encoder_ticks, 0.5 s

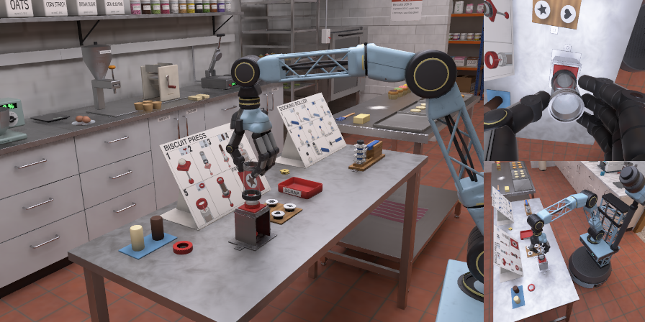R joints -1 19 11 76 -3 85 -164, 713 109 234, 0 0 -100, -100 6 0, 44, tips 0 -33 175, 30 28 177, 0 35 178, -30 28 177. Torso joints 227. Base. Camera 124 1245 661, 46 -84 -30, -88 -47 -3
2032,2262,2172,2916,2011,3020,178,44,0,-33,175,30,28,177,0,35,178,-30,28,177,227,0,0,2048

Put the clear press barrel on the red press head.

2036,2269,2174,2924,2018,3015,175,29,0,-28,174,30,29,177,0,28,177,-30,28,177,227,0,0,2048
